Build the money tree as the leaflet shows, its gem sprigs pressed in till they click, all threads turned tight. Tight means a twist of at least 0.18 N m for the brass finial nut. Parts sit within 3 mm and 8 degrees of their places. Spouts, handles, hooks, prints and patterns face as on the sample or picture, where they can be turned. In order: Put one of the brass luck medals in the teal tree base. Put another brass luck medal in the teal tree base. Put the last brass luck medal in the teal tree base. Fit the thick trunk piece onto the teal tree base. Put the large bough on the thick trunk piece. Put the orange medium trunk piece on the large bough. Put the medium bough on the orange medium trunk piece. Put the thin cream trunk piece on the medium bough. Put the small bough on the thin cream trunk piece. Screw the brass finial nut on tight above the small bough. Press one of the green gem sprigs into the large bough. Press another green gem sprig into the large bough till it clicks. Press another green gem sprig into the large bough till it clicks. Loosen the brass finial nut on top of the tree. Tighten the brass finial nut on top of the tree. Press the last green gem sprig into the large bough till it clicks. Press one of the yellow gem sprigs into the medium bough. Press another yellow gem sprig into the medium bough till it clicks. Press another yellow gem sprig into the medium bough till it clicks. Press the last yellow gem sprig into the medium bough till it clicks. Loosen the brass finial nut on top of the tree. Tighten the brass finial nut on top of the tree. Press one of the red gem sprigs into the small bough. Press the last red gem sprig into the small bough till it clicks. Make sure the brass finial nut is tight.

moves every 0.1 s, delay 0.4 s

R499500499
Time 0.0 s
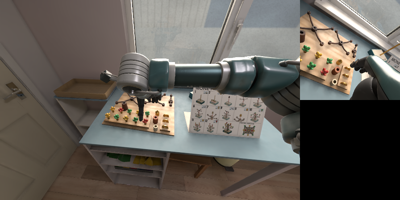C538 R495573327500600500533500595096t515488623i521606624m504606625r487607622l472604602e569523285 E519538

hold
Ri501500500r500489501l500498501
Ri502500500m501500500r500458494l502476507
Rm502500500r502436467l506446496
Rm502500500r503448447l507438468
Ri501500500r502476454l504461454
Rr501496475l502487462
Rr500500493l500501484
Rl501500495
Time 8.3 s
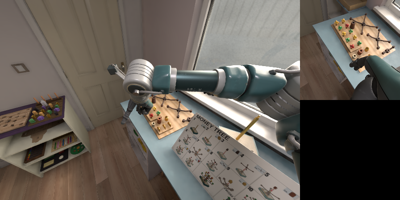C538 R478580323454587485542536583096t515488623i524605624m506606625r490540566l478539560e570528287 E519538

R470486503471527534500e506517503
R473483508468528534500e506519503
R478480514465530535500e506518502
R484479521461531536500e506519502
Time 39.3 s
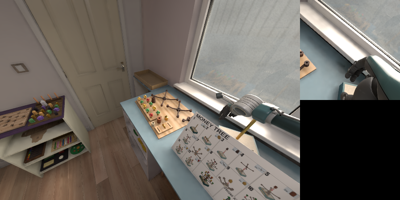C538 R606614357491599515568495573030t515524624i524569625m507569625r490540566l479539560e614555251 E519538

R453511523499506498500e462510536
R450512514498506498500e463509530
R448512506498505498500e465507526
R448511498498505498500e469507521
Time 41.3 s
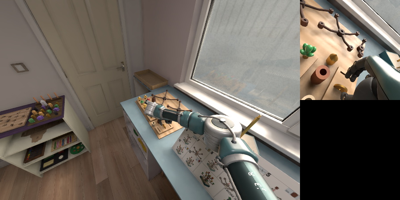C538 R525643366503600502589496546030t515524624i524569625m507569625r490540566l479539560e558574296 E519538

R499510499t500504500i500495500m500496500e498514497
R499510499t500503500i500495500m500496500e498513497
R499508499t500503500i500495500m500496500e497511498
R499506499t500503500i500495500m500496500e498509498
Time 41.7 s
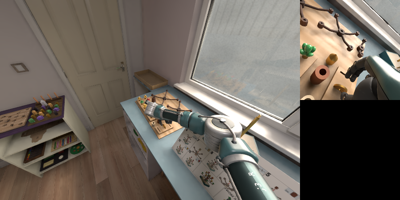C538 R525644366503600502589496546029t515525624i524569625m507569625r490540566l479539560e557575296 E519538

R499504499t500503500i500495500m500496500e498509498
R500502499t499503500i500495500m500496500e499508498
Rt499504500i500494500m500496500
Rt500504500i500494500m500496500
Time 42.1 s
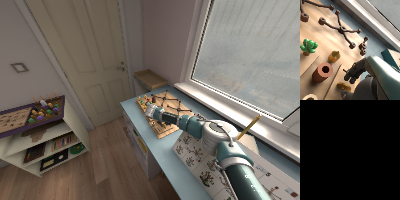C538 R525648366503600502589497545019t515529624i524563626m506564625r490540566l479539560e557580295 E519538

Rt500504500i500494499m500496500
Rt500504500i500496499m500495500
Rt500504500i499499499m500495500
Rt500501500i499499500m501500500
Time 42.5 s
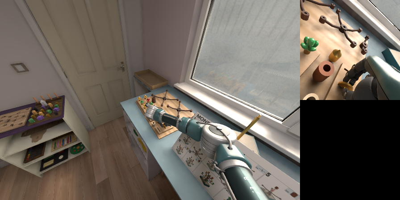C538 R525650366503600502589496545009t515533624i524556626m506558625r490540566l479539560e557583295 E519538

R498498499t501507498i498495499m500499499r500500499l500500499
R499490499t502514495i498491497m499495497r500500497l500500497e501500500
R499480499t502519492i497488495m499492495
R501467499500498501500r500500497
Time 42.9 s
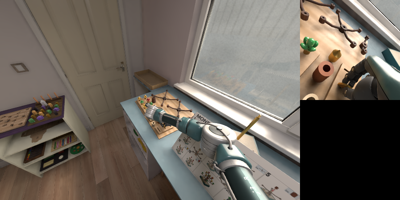C538 R525650366503600502589496545002t515536625i524553626m506553625r490540566l479539560e557583295 E519538

R504455499501497501500t502519493i497489496m499491496r500500497l501501498
R511450499501497501500l501501498
R517450498501496501500r500500497l501501498
R525452498500496501500i497489495r500500497l500500498e529473493
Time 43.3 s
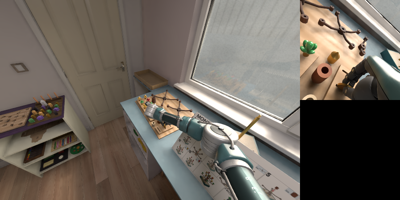C538 R525647366503600502589496546000t515538624i524552626m506553625r490540564l479539558e558582294 E519538

R532456497500496501500e533473489
R538461497501495501500r500501497l500500498
R543466497501495501500
R546471496501495501500
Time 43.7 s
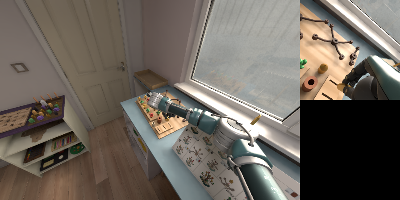C538 R529625366502600504586497550000t514538624i524551626m505553625r490540561l479540555e567572294 E519538

R548476496501496501500r500501499l500501498
R549479495501496501500e533490474
R550481494501495501500
R550481491501495501500r499501499
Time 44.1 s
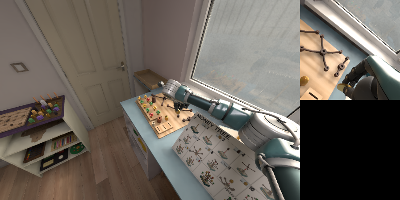C538 R543609365500600505583497555000t514538624i523551626m505553625r490541558l479540553e582562287 E519538

R549481489501495501500
R549481486501495501500
R548481484501495501500
R547480481502494502500
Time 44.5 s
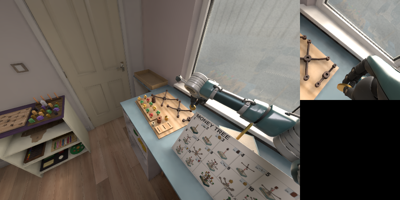C538 R564599363498600506579498561000t514538624i523551626m505553625r490542557l478541551e597558276 E519538

R546480479502494501500
R545481475501495501500
R543481473501495501500
R542481472501495501500e514496464
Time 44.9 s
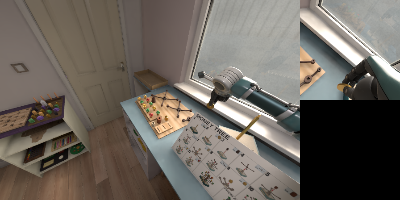C538 R589590358495600508574498568000t514538624i523551626m505553625r490542556l478541551e608557262 E519538

R541482470501495501500e512496464
R541488467501495502500e510499464
R541497466501495502500e509505462
R538511468501495501500e507510465
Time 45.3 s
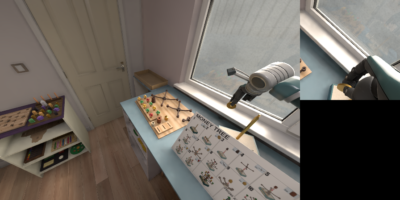C538 R609582348492599510567498574000t514538624i523551626m505553625r490542556l478541551e616557246 E519538

R534526472501495501500e505510466
R527539477501495501500e503512470
R520545482502495501500e501512474
R513550487501496501500e500513481
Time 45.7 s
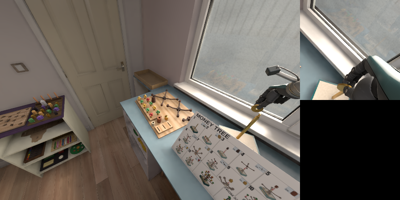C538 R628577334489599511561498579000t514538624i523551626m505553625r490542556l478541551e621556230 E519538

R509552490501496501500e500509487
R506554492501496501500e500509493
R504554494501496501500
R503553495501496501500
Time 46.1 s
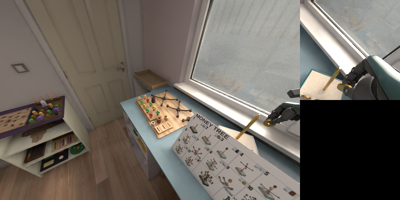C538 R640593325487598512555497583000t514538624i523551626m505553625r490542556l478541551e622561217 E519538

R501551497501496500500
R499541498501497500500
R498529498501498500500
R498514499
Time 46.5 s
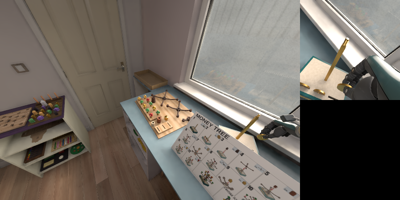C538 R644616322484598512550498587000t514538624i523551626m505553625r490542556l478541551e622565213 E519538

R498504499
hold
hold
hold
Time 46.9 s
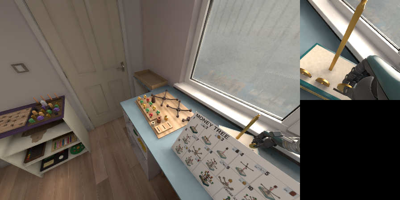C538 R645634321483598512546497589000t514538624i523551626m505553625r490542556l478541551e621570215 E519538

hold
hold
R498498500
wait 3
R497500500501505500500
R497502500501509500500
R498504499500507500500
R498505499
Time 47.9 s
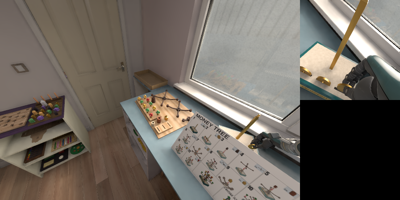C538 R645635321483598513546497589000t514538624i523551626m505553625r490542556l478541551e621571215 E519538

R498506499
R498507499
R498508499t501518493r500501500
R498507499
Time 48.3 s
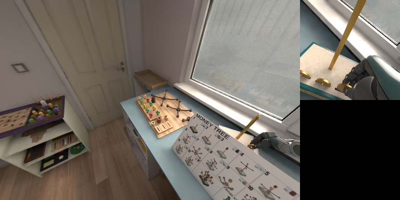C538 R645637321484598515553496585000t514538624i523551626m505553625r490542556l478541551e621571215 E519538

R498504499
hold
hold
hold
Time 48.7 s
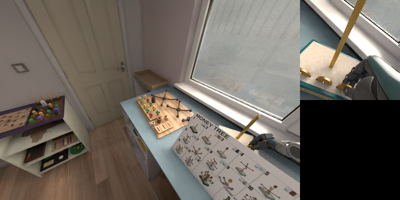C538 R644639321484598515554496584000t514538624i523551626m505553625r490542556l478541551e621572215 E519538

Rt501509497i499494498m500496498
Rt500499500i500499500m500499500
Ri500501500m500501500
Rt500499500i500502500m500502500
Rt500499500i500503500m500503500
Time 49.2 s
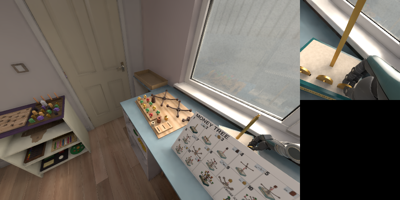C538 R644641321484598515554496584000t514538624i523551626m505553625r490543556l478541551e621572215 E519538

Rt500498500i500503500m500503500
Rt501495500i499508500m500505500r500498503l500499503
Rt501497500r500497504
Rt501499500i500505500r500498507l501498506
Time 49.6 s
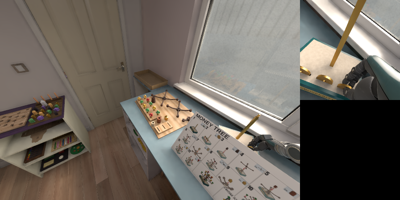C538 R644641321484598515554496584002t514535624i524552626m505554625r490543556l478541551e621572216 E519538

Rm501502500l500499504
R498493500r500500504l500500502
R499483500l500500502
R499470500r500500502
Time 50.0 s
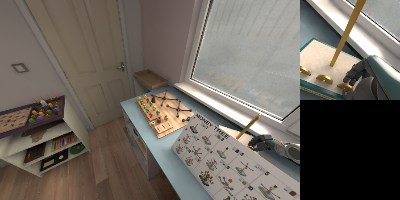C538 R644641321484598515554496584012t514532624i523559626m505559625r490541558l478541553e621572216 E519538

R498457499r500500502
R498449499l501500502
R498446500
R498447500e501487499
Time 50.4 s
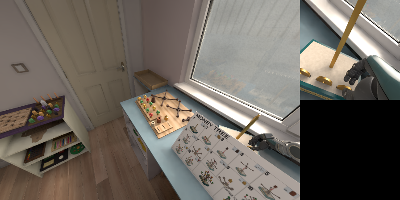C538 R644639321484598514554496584013t515532624i524560626m506561625r490540564l478540557e621571215 E519538

R498448501e501486502
R499453501
R499465500
R498478499
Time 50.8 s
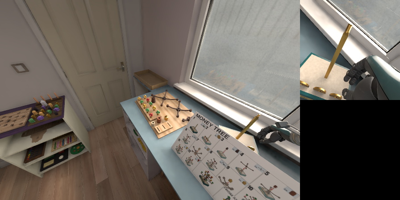C538 R645618321484598515554496584013t515532624i524560626m506561625r490540566l479539559e622567212 E519538

R498490499
hold
hold
hold
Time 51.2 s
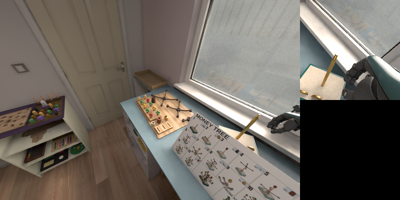C538 R645599322484598514553496585013t515532624i524560626m506561625r490540566l479539559e622563213 E519538

hold
R498500499
hold
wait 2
R498498500
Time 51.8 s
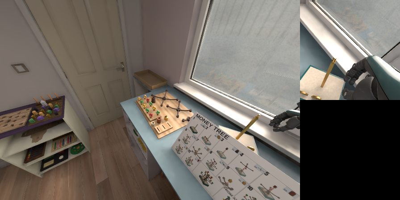C538 R644597321484598514553496585013t515532624i524560626m506561625r490540566l479539559e622562213 E519538

R498491500e500493500
R498482499e500485500
R498476499e500482500
R498479499e499485501
R499481499e500483501
R499481499e500480500
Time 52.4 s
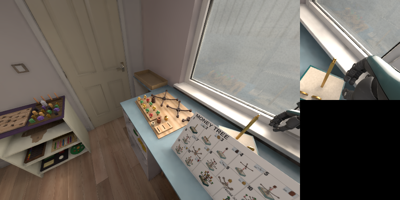C538 R644597322484598514553496585013t515532624i524560626m506561625r490540566l479539559e622561213 E519538

R498480499e500480500
R498481499e500481500
R498485500e500482500
Re500489500
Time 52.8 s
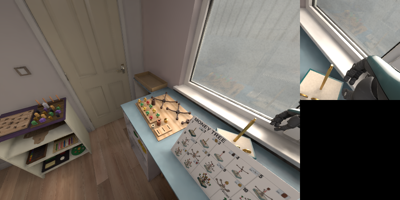C538 R644595321484598514553496585013t515532624i524560626m506561625r490540566l479539559e622562213 E519538

hold
hold
hold
hold
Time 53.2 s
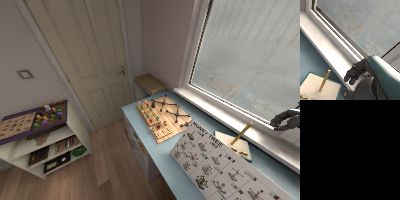C538 R644596322484598514553496585013t515532624i524560626m506561625r490540566l479539559e622562213 E519538

B500501500
B503505502
B509512506
R497499501 B515521510
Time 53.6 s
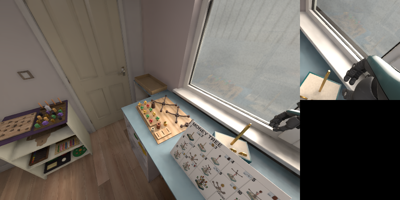C538 R644596322484598514553496585013t515532624i524560626m506561625r490540566l479539559e622562213 E519538

R496499503500500500500 B520529513
B524537516
B528543519
B532548521
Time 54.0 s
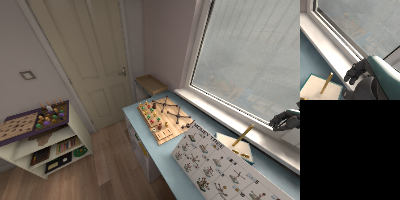C538 R644596322484598515553496584013t515532624i524560626m506561625r490540566l479539559e621562215 E519538

B534551523
B536554524
B537556525
B537557526
